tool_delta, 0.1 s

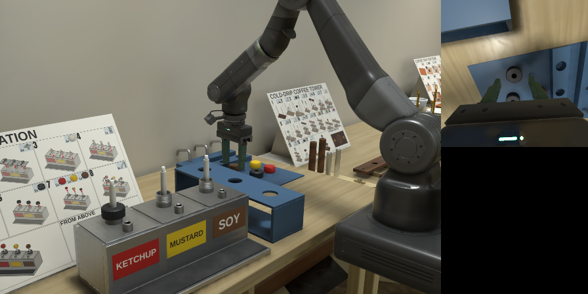R 44 439 1359, 0 100 0, -64 0 77, 60. Base. Camera 503, 0 28 96, 100 -1 0

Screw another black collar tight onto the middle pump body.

R500500514
